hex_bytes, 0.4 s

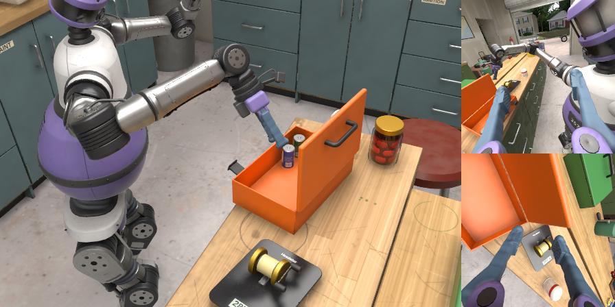R 87 695 928, 49 82 -28, 19 -41 -89, 51. L -149 522 1469, -26 7 -96, -96 -10 25, 100. Camera 976, -2 62 78, 100 3 0

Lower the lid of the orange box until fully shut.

BE67407C18208684527DB800800800800800800000
